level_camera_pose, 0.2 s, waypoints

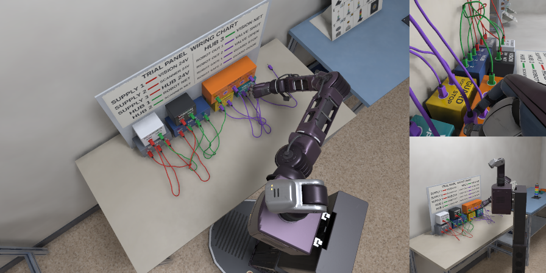R 210 1171 722, -43 67 61, -83 -4 -55, 3, tips 13 28 104, 13 49 105, 5 38 52, -9 36 47, -18 35 43. Base. Camera 1322, -1 92 38, 100 1 0
R553793431457567561417496445003t500500500i500500500m500500500r500500500l500500500 B500500500

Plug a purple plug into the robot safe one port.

R551793432457568559417496444000t501512496i502488495m500499501
